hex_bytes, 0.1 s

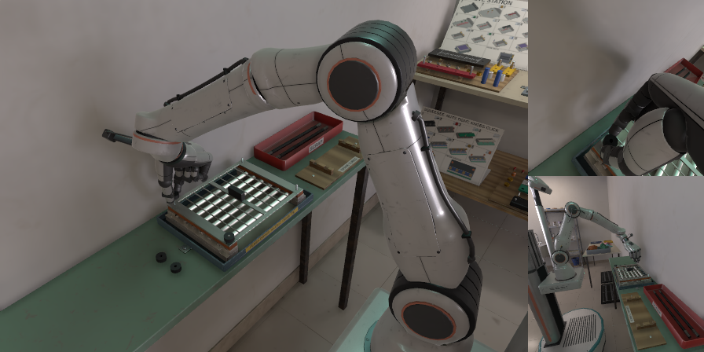R -234 616 799, -19 98 5, 28 1 96, 8, tips 22 45 177, 22 85 179, 9 64 89, -15 61 80, -31 59 73. Base. Camera 1570, -1 58 81, 100 2 0

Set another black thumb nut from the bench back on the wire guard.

80B7FD815800800800FFF800800800800800800800800800800800800800800800800800800
